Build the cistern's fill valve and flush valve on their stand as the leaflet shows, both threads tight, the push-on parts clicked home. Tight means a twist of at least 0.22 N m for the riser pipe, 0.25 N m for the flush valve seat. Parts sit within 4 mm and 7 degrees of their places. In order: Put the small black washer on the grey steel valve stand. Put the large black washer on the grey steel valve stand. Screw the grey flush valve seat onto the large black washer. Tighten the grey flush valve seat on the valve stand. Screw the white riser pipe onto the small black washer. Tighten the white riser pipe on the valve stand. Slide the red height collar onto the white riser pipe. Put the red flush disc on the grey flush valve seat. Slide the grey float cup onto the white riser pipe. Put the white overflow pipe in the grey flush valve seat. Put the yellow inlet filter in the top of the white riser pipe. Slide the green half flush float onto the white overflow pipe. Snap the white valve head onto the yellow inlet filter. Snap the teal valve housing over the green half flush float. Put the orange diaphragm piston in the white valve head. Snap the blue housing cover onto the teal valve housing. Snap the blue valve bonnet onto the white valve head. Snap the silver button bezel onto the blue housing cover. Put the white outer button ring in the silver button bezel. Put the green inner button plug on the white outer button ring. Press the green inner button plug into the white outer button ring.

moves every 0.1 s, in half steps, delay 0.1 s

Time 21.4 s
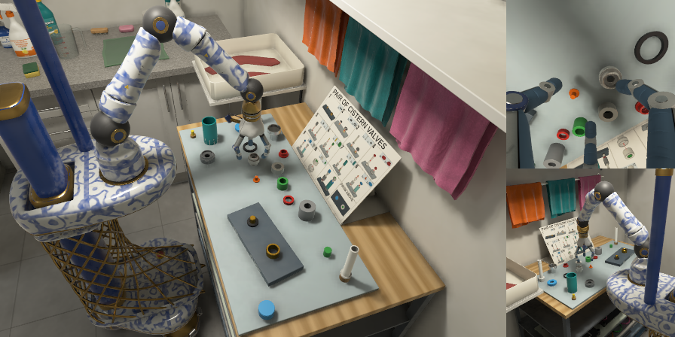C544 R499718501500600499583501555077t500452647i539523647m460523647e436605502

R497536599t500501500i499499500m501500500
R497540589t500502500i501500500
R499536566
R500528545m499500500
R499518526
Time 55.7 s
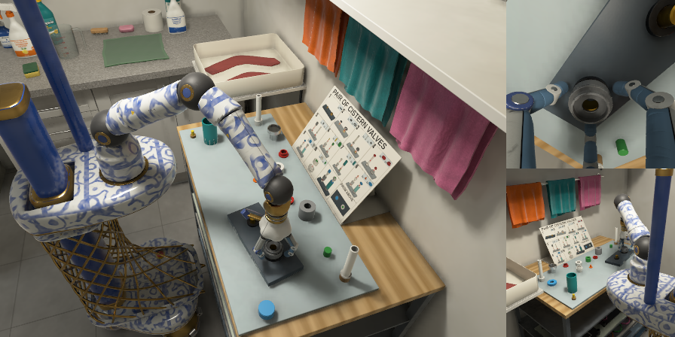C544 R516729400500600500565500576068t500458647i536521646m463521647e464625447

R499498503502388499500e487488477
R498500501501388502500
R500500500501388502500
R500498500500396500500
R500498500500414500500
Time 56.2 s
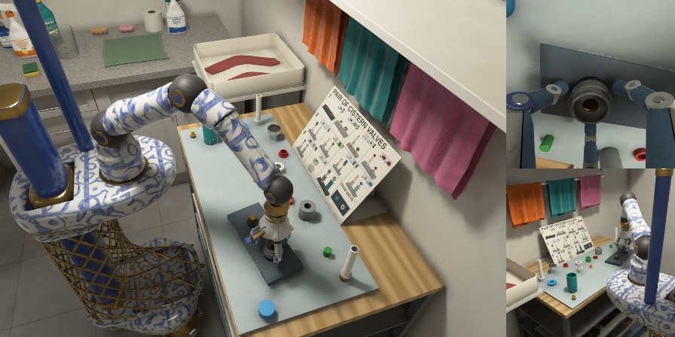C544 R516728400500600500466500594068t500458647i536521646m463521647e460622440

R500500500500444500500t500505500i496498500m505498500
R500500500500476500500
Rt500505500i496498500m505498500
Rt500506500i496498500m505497500
Rt500506500i496498500m504497500
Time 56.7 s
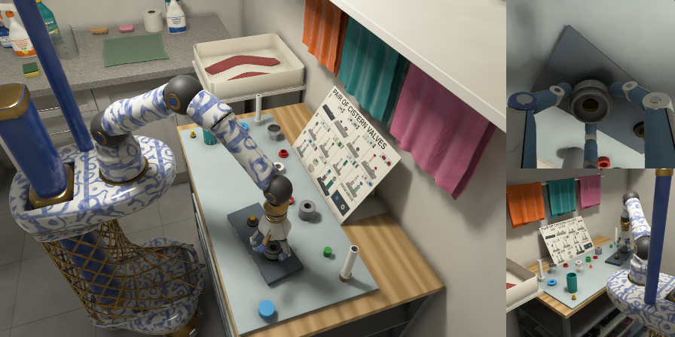C544 R516728400500600499443501582057t500464647i532519647m469519647e459622438

Rt500501500i496497500m501499500
Rt500502499i499499500m502499499
Rt500506498i495497499m506496498
Rt500510497i491495497m511493496
Ri490494497
R500500500500516500500
R500500500500544500500t500509498
R500500500500574500500i491495497e512506521
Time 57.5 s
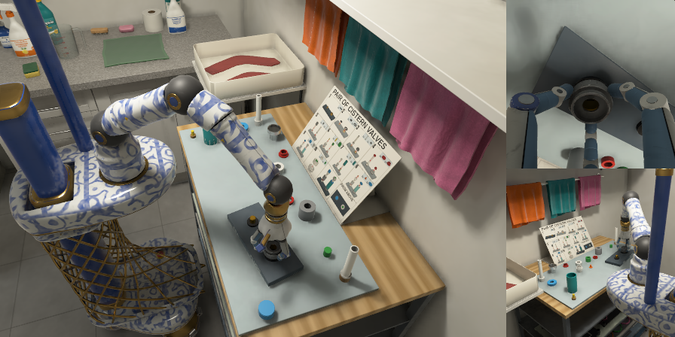C544 R516728400500600499457500590053t500466646i530517646m471518646e459622439

R500500500500598500500
R498500501499612498500
R498500501499614498500
R500500500500614500500e518514530
R500500500500616500500
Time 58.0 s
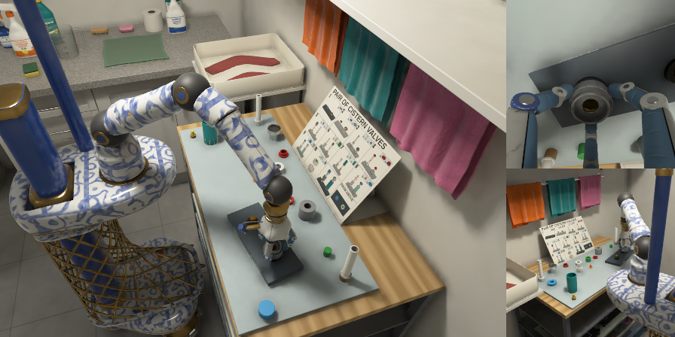C544 R516729400500600500555500584053t500466647i530517646m471518646e463625447

R500500500499616498500
R500500500499616498500
R500500500500616500500
R500500500500616500500i490496497m509492497e515520529
R500500500497614499500
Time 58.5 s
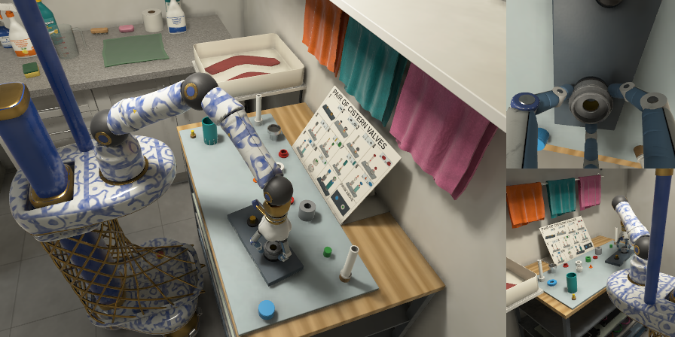C544 R516729400500600501599500488053t500466647i530517646m471518646e467629453

R500498500497614499500
R499500498499616498500
R499500498499616498500
R500498500497616499500e514524525
R500498500498616501500
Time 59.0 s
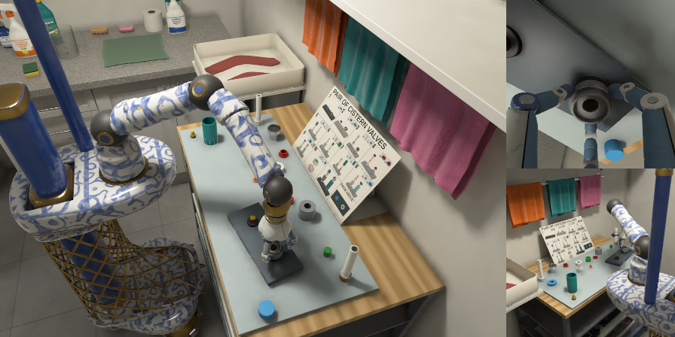C544 R516729401500600500534500406053t500466647i530517646m470517646e470634460

R499500498499616498500
R499500498499616498500
R500498500497616499500e512524519
R500500500498614501500
R498500501497612499500
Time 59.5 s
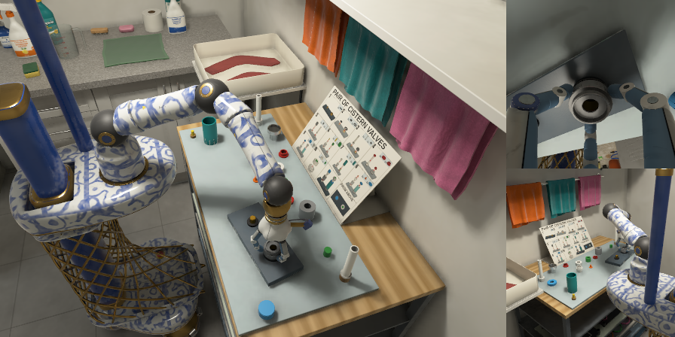C544 R516729401500600500431500427053t500466647i530518646m470517646e473640464

R499500498497608499500
R500500500500592500500e506520511
R500498500500572500500
R500498500498546501500
R498500501498520501500
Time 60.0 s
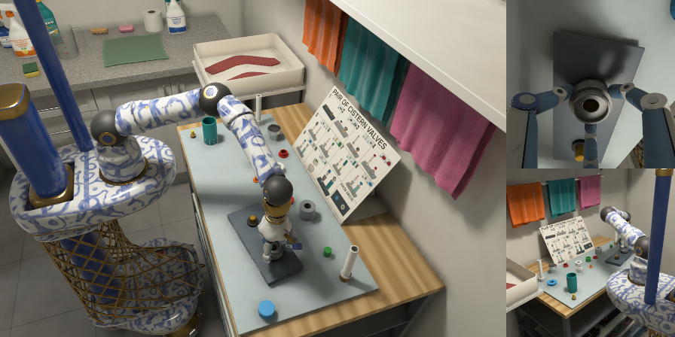C544 R516729400500600500400500495053t500466647i530518646m470517646e474644467

hold
R499498498500500500500
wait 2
Rt500505499i496497499m505497499
Rt500499500i500499500m501500500
Ri501500500m499500500
Rt500498500i501501500m499501500
R500500500t500498500i502501500m498501500
Rt500498500i503502500m498501500
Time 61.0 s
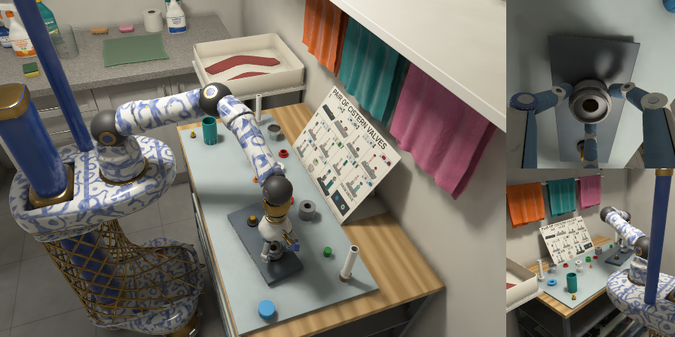C544 R516729400500600500400500497059t500463647i532519646m467519647e474644467

Rt500497500m497502500
Rt500497500i502501500
hold
Ri501500500
R500500500500486500500t500497500i503501500m498501500
R498500501500458500500
R498498501500428500500e498490494
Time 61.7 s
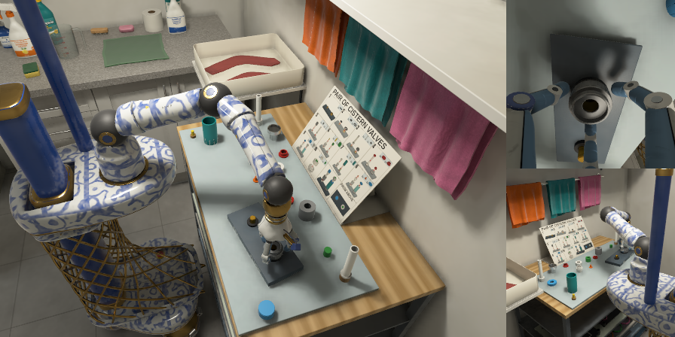C544 R516729400500600500402500483067t500458647i536520646m464521647e474643466

R500498500501404502500
R500500500501390502500
R500500500503388501500
R500500500503388501500e492482486
R500500500500386500500
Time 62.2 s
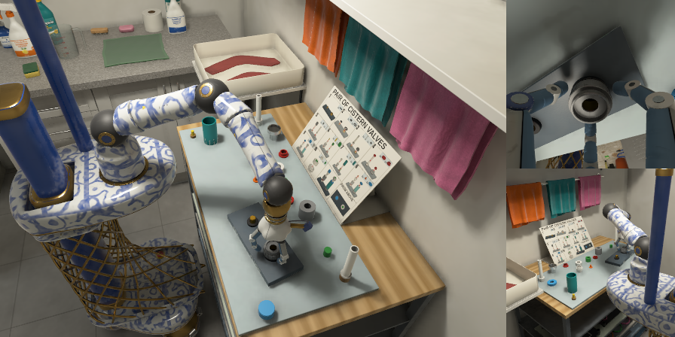C544 R516729400500600500462500408068t500457647i536521646m463521647e472638463

R500500500500386500500
R498498501501388502500e492482484
R498498501501386502500
R500500500501386502500
R499500498501388502500e490484480
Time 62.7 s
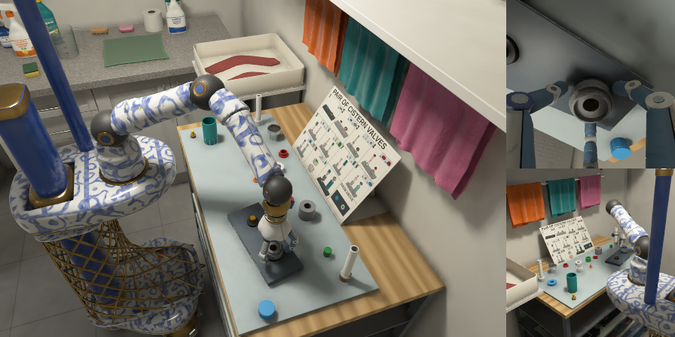C544 R516729400500600500565500424068t500457647i536521646m463521647e469632458

R500498500503388501500
R501498502503386501500
R500498500500386500500e488484481
R500500500500388500500
R500500500501388502500
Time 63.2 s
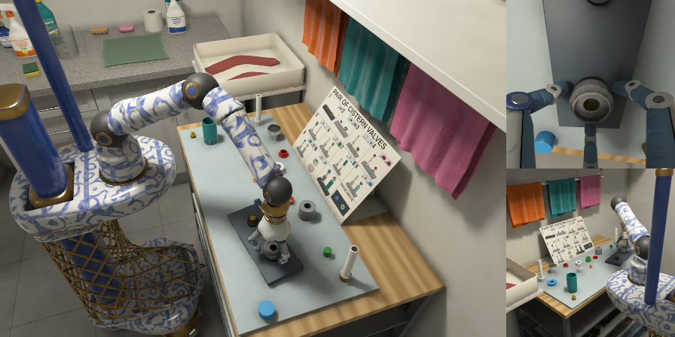C544 R516729400500600500598500521068t500457647i536521646m463521647e466628452

R500500500501388502500
R498500501501388502500
R498500501501386502500e488488479
R500498500502386499500
R500500500502388499500
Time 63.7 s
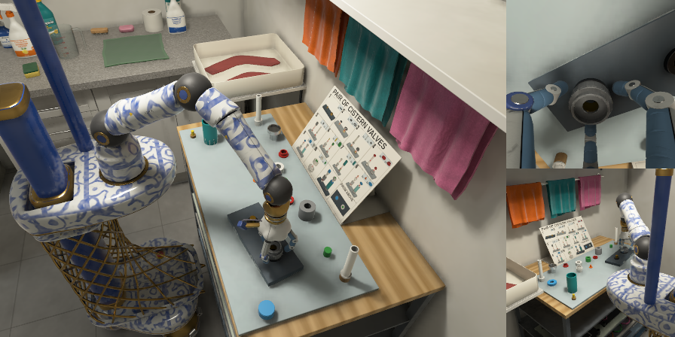C544 R516729400500600500527500596068t500457647i536521646m463521647e462624445

R498500501501388502500
R500498500500398500500e488494481
R500498500500416500500
R500500500500444500500t500505500i496498500m505498500
R500500500500476500500
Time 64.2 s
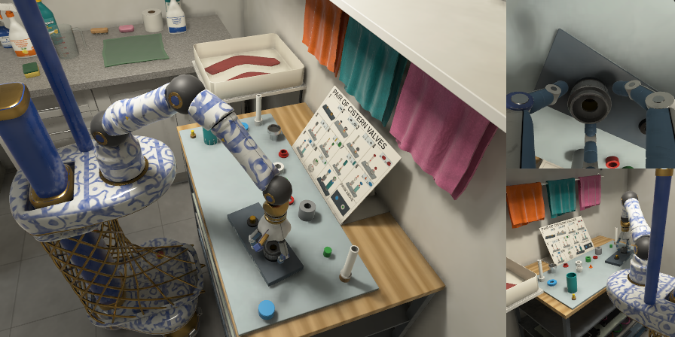C544 R516729400500600500446500584067t500458647i536520646m464521647e459622439

Rt500506500i496498500m505497500
Rt500506500i496498500m504497500
Rt500506500i496498500m504497500
Rt500500499m500499500
Ri496498500
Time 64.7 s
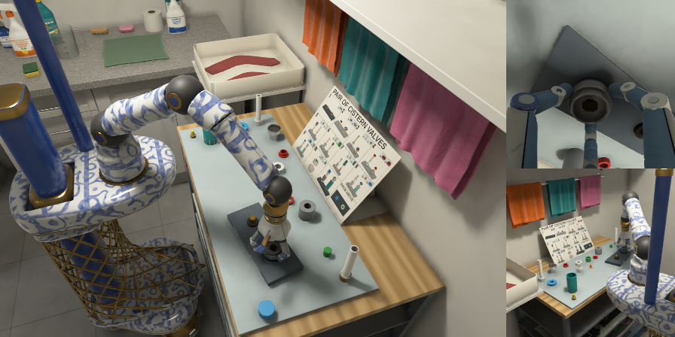C544 R515729400500600500444500583054t500464646i529517646m469518647e459622439

Rt500506498i497498499m505497498
Rt500512497i491495497m512493496
Rt500516496i485492495m518490494
R500500500500514500500t500516496i484491495m518489494
R500500500500540500500
R498500501500568500500m517488494
R498500501500590500500i485491494
R500500500500602500500
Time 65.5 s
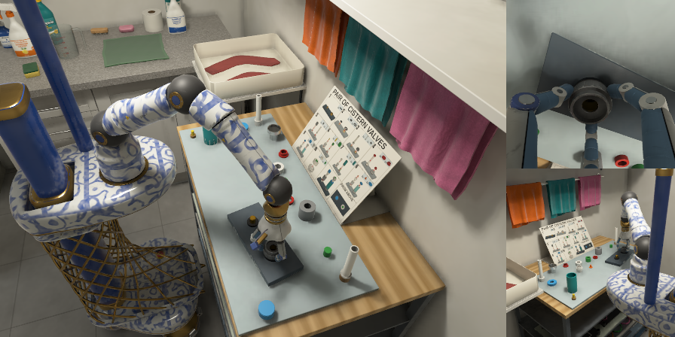C544 R516729400500600500479500598052t500466646i529517646m470518646e461623442

R500500500499606498500
R500500500499606498500e516510530
R499500498500606500500
R499500498500606500500
R499500498498606501500t500514496i484491494m516486493
